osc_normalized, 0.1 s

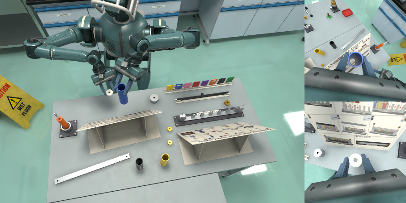R 396 -55 193, 42 28 -86, 57 -82 1, 38. L 527 53 435, 51 -36 -78, -57 -82 0, 39. Base. Camera 985 179 1170, -48 1 -88, -3 100 3

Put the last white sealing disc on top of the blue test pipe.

[0.000, 0.000, 0.000, 0.000, 0.000, 0.000, 1.00, 0.000, 0.000, 0.000, 0.000, 0.000, 0.000, 0.48, -0.006, -0.111, 0.000]
